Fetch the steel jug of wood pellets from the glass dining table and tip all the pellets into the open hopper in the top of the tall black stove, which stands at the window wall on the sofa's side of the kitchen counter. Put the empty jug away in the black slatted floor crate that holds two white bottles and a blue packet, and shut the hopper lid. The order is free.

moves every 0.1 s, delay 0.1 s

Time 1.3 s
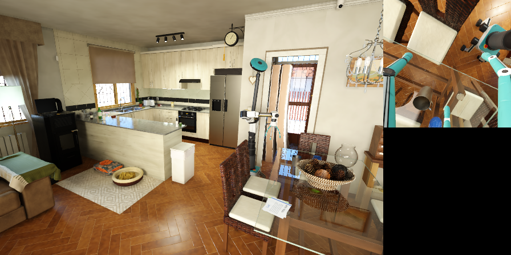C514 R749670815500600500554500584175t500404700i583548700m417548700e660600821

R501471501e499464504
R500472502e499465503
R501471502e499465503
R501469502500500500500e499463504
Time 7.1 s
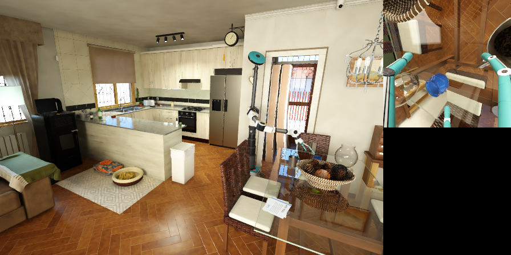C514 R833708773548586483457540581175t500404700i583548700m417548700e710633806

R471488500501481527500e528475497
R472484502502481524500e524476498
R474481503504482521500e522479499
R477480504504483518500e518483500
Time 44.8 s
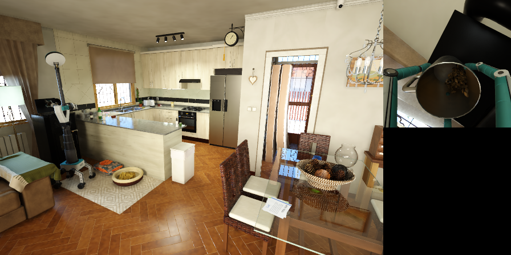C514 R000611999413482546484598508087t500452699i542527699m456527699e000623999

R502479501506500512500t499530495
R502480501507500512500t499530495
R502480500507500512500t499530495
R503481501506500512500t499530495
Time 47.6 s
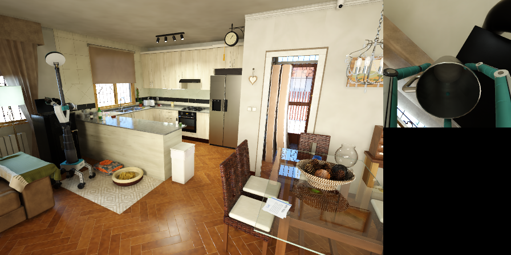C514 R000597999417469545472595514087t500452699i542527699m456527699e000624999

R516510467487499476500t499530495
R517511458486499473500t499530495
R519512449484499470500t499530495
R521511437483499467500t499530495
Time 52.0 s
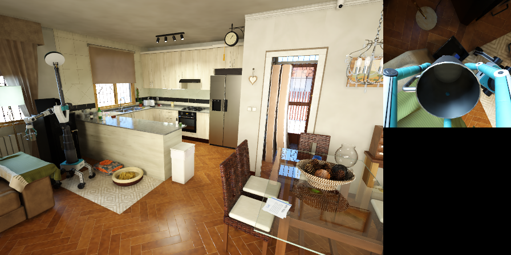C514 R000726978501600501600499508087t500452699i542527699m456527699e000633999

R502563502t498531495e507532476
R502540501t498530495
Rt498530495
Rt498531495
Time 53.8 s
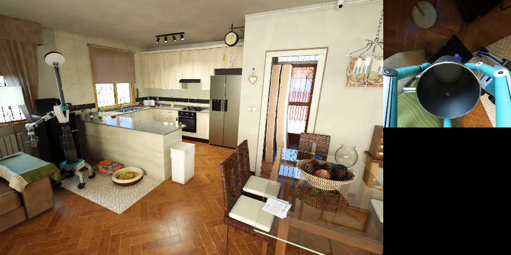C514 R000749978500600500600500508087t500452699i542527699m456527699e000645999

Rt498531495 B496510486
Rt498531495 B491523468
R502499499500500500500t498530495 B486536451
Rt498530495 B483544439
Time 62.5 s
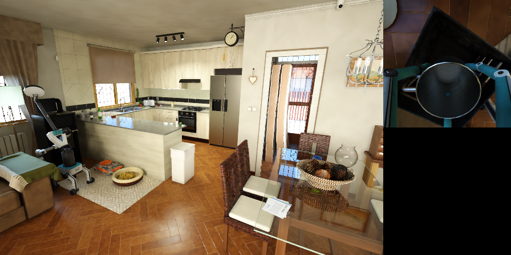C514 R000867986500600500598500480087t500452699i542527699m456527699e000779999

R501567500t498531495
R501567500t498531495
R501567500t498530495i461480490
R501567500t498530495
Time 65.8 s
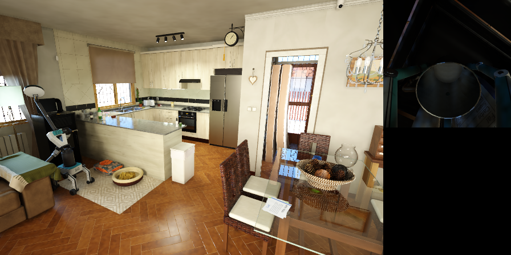C514 R000919986501600500598499481087t500452699i542527699m456527699e000791999

R501508501t498531495
R500508500t498530495
R500507500t498530495
R500507500t498530495
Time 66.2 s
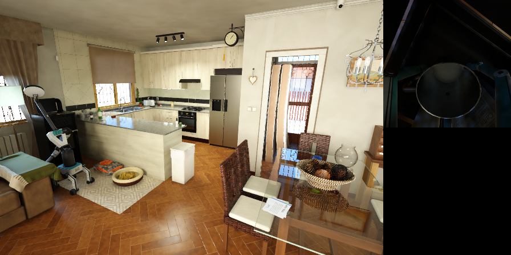C514 R000922986500600500598500481087t500452699i542527699m456527699e000791999

R501499501t498530495m544473487
Rt498530495
Rt499530495
Rt499530495
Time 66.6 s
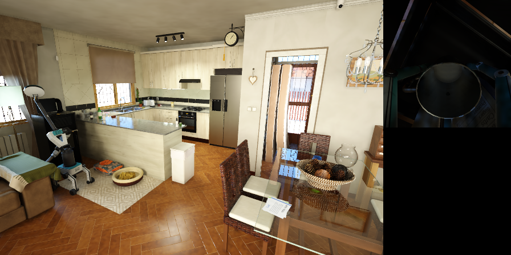C514 R000922986500600500598500481087t500453699i542527699m456528699e000791999

Rt499530495
Rt499530495
R501500500t499518498i476488496m527483495
Rt500503500i496498500m505497500
Rt500499500i501500500m499500500
Rt500499500i501501500m499500500
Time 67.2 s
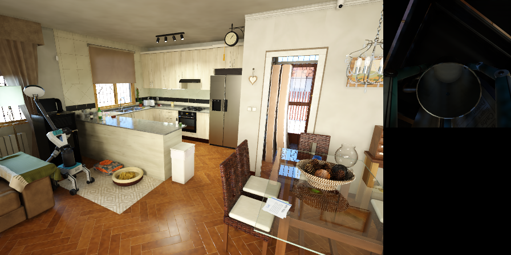C514 R000922986500600500598500481090t500451699i544528699m455529699e000791999

Rt500498500i501501500m499501500
Rt500498500i501501500m499501500
R501500500500501501500t500491500i506503500m494503500
Rt500491500i507502500m493502500
R501497501i505501500m496500500
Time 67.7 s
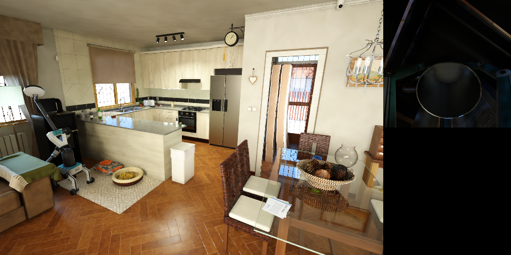C514 R000922986500600500598500481102t500444699i548530699m450531699e000791999

R500490501500500500500
R500478500500499500500i500499500m501499500
R500461500
R501447500
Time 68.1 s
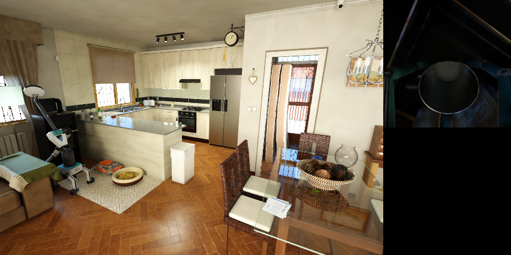C514 R000918986500600500598500481107t500440699i551530699m448531699e000791999

R501437501
R501432501
R501431501
R500430501
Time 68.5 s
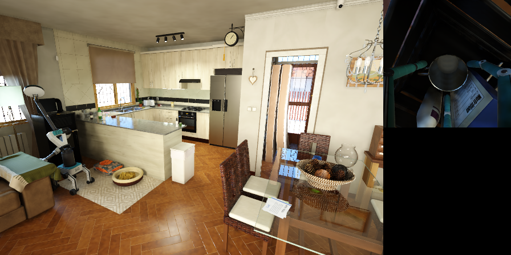C514 R000900986499600500598501481107t500440699i551530699m449530699e000788999

R500430501e487481524
R500430501e486480521
R501431501e485480518
R501431500
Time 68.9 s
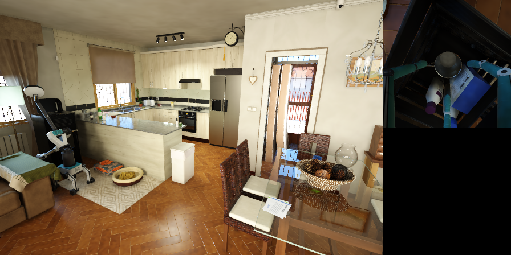C514 R000879986499600500598501481107t500440699i551530699m449530699e000783999

R501431501
R501434500
R501441501
R501454501
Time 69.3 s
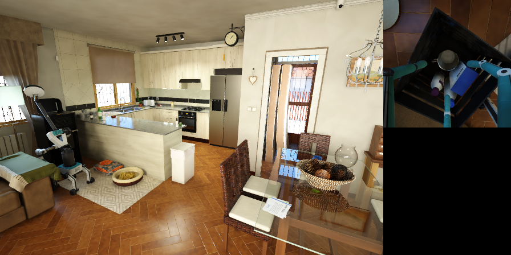C514 R000858986499600500598501481107t500440699i551530699m449530699e000777999

R501471500
hold
R501495500
hold
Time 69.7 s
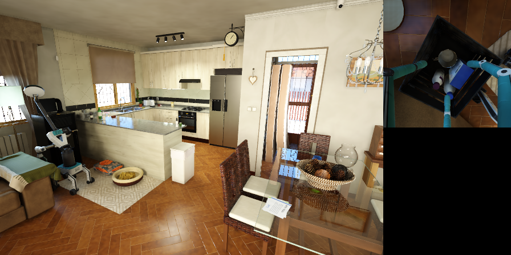C514 R000849986500600500598500481107t500440699i551530699m449530699e000774999

hold
hold
hold
R500497501
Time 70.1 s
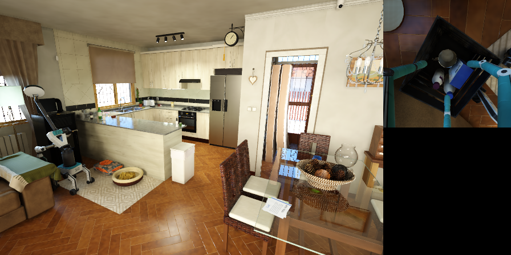C514 R000848986500600500598500481107t500440699i551530699m449530699e000774999

R500493501e496492492
R499488501500501501500e497485491
R499483501e499478490
R500479500e500473489
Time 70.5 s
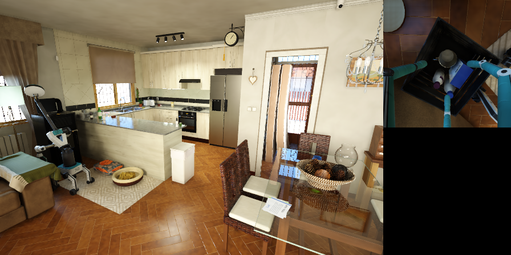C514 R000845986499600500598501480107t500440699i551530699m449530699e000770999

R500476501e501468488
R500471501e502464488
R500467501500500501500e502461488
R500463501e501459488
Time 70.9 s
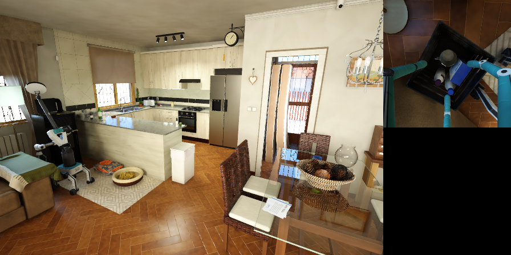C514 R000838986499600500598501480107t500440699i551530699m449530699e000763999

R501465500e502460487
R501466500e502460486
R501469500e503461485
R500468501e503460485
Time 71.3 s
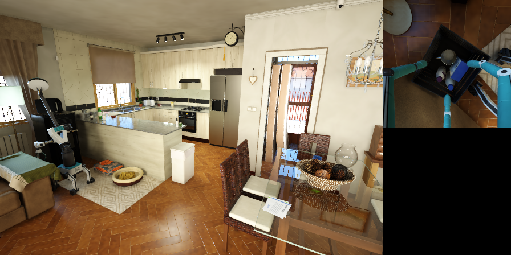C514 R000827986498600500598502480107t500440699i551530699m449530699e000751999

R501469500e503460485
R501469501500500500500e503461485
R501471501e503462484
R501471501e503463484
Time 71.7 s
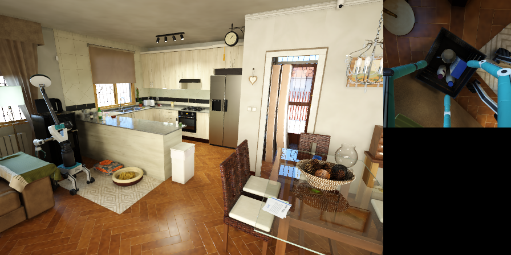C514 R000816986498600500598502480107t500440699i551530699m449530699e000736999

R501472501e503463484
R501471500e503463484
R501471500e503463484
R502471500e503464483
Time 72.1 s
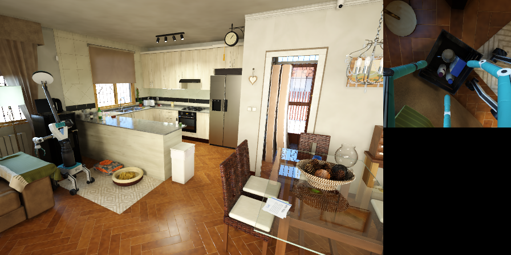C514 R000807986498600500598502480107t500440699i551530699m449530699e000725999

R501471501e502464483
R502472500e502465483
R502471501e502465484
R502471500e502465483
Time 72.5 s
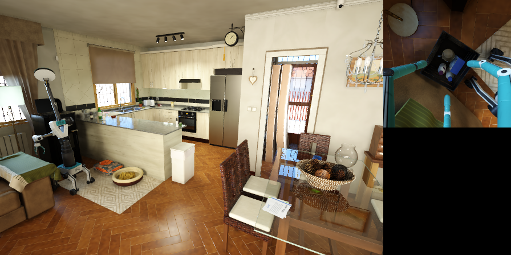C514 R000799986499600501598502480107t500440699i551530699m449530699e000717999

R501471501e502464483
R501471501e501464482
R501470501e501464483
R501470500e501465483
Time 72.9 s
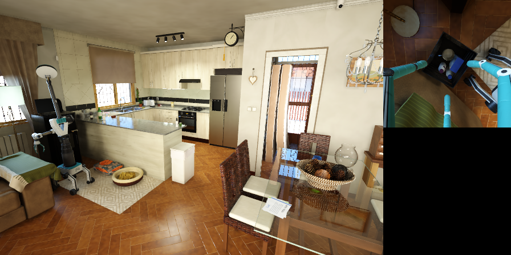C514 R000790986498600501598502480107t500440699i551530699m449530699e000706999

R502470500e500466483
R502472500e500467483
R502471500e500467483
R501471501e500467483
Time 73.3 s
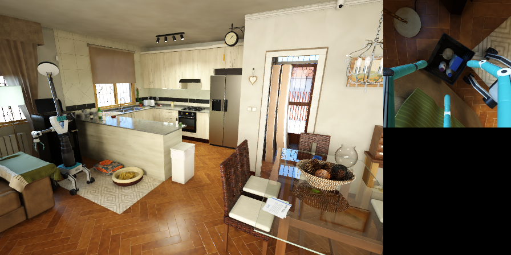C514 R000780986498600500598502480107t500440699i551530699m449530699e000693999

R501471501500500499500e499467483
R502473501e499469483
R502473501e499470483
R502472501e499469484
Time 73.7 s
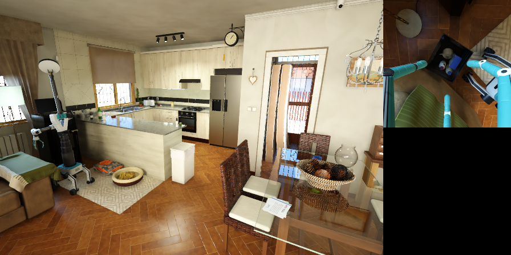C514 R000773986499600501598501480107t500440699i551530699m449530699e000686999

R502471500e499469484
R502472500e498469484
R502473500e498470484
R502472500e498470485
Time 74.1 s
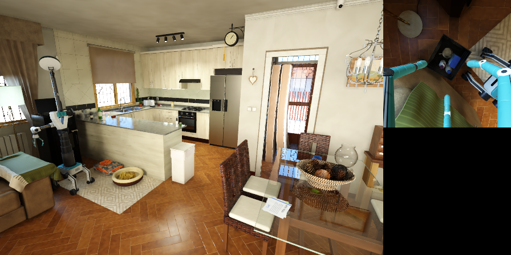C514 R000764986499600501598501480107t500440699i551530699m449530699e000677999

R502472500e498470485
R501472500e498470485
R501474501e498471484
R501477501e498472483
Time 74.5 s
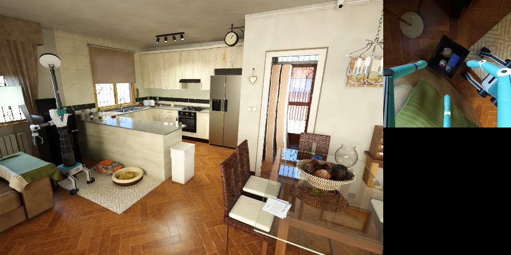C514 R000755986499600501598501480107t500440699i551530699m449530699e000668999

R502480501e498477484
R502484501e497482485
R501489501e496489486
R501493501e495494487
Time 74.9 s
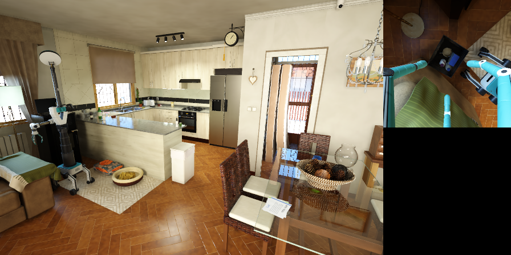C514 R000749986500600501598501480107t500440699i551530699m449530699e000661999

Re495498487
hold
hold
hold
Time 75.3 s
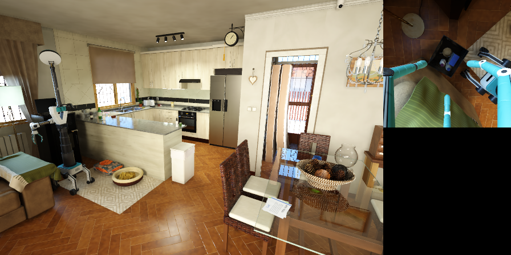C514 R000748986499600501598501480107t500440699i551530699m449530699e000660999

R504487506
R508471512500501501500
R512449520501502503500
R516433526502503504500
R517422530503503505500
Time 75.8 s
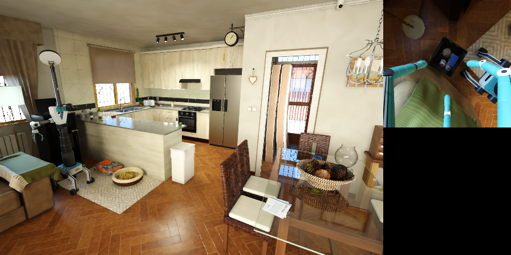C514 R000742988499600501598502480107t500440699i551530699m449530699e000658999

R519418532503503504500
R519417532503503504500
R520416532503504504500
R519416532503504504500
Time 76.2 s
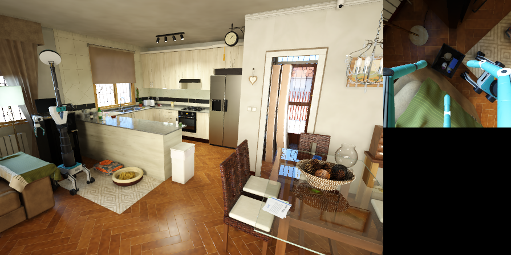C514 R000718997493600504597508477107t500440699i551530699m449530699e000649999

R519416532503504504500e497447525
R519416533503503504500e497431527
R519416534503503504500e499423527
R520417536503504504500e504420525
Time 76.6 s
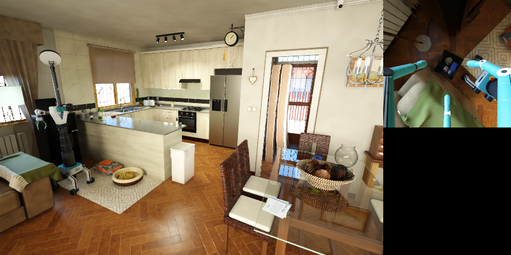C514 R000692999488599507595514473107t500440699i551530699m449530699e000636999

R520419538503504504500e508426520
R519420541503505505500e515425519
R519422545504505506500e519436518
R518425549504505506500e526436517
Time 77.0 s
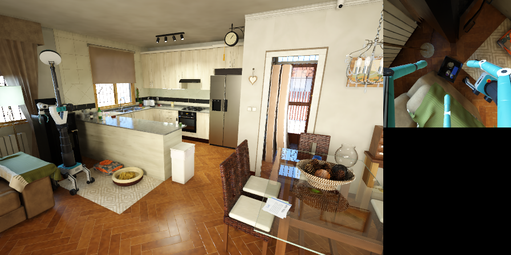C514 R000667999483598511593520470107t500440699i551530699m449530699e000613999

R518429553504505507500e530446516
R517432558504505507500e532454514
R516434562505506508500e535462514
R515438566505507508500e537464512
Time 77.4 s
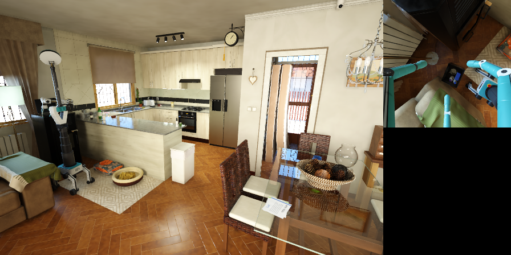C514 R000645999476596516590528466107t500440699i551530699m449530699e000596999

R515442569505507509500e538470511
R514447572505507509500e537478510
R513451575506507509500e535487510
R512456578506507510500
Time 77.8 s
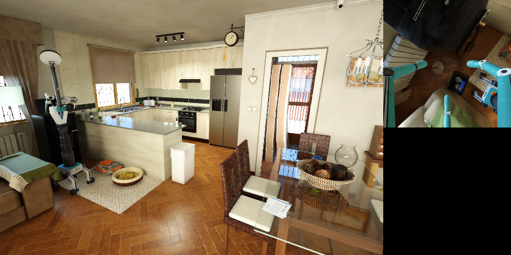C514 R000626999469592522584538462107t500440699i551530699m449530699e000588999

R511460581507507510500
R510465583507508511500
R510468584507508511500
R509471586507508511500
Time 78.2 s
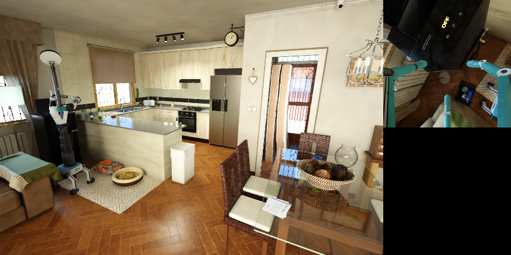C514 R000612999462587530577548458107t500440699i551530699m449530699e000589999

R509473586507508511500e524504504
R509474587507508511500
R508475587507508511500
R508475587507508511500
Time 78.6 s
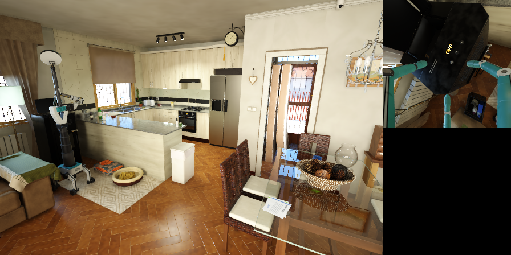C514 R000603999455580539567559456107t500440699i551530699m449530699e003592999

R508476587507508511500
R508475587507508511500
R508475587507508511500
R508475587507508512500
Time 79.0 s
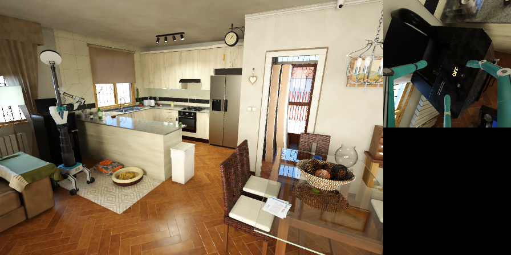C514 R000595999450572548557569455107t500440699i551530699m449530699e008595999

R508476585507508511500
R508480572506507510500
R506485556505505507500
R504491534504503505500
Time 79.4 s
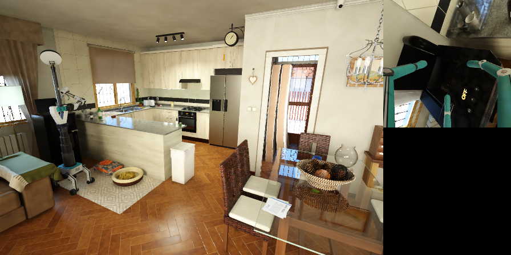C514 R000586999447563556545577455107t500440699i551530699m449530699e010596999

hold
hold
hold
R502501502
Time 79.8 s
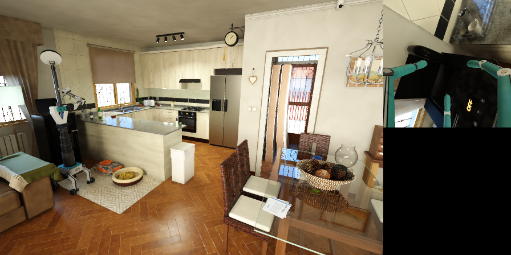C514 R000584999446560559541580456107t500440699i551530699m449530699e009596999

hold
hold
hold
R502502502
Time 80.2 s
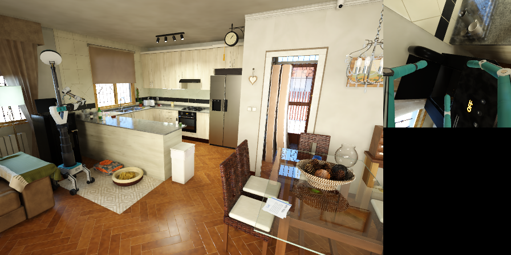C514 R000584999445559559540581457107t500440699i551530699m449530699e010596999

hold
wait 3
B502497503
B506488512
B513476526
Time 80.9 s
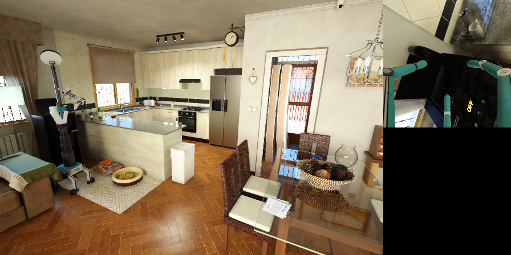C514 R000583999445559559540581457107t500440699i551530699m449530699e009596999

B520463539
B526451552
R506503504 B530444558
B532444559
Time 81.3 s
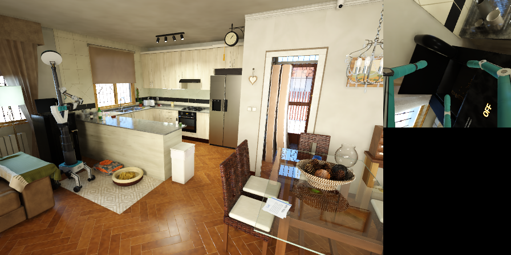C514 R000585999439559552546580462107t500440699i551530699m449530699e000597999

B532447558
B529452554
B526460546
B519469535
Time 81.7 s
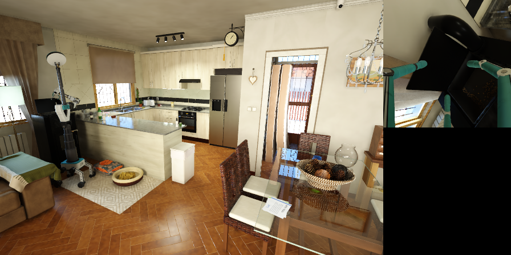C514 R000586999431560541551580469107t500440699i551530699m449530699e000596999

B512480521
hold
hold
hold
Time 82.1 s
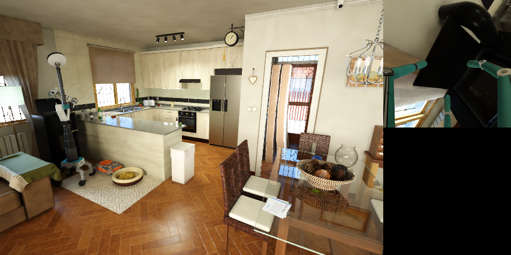C514 R000584999429559538552581473106t500440699i551530699m449530699e000596999

hold
hold
hold
hold
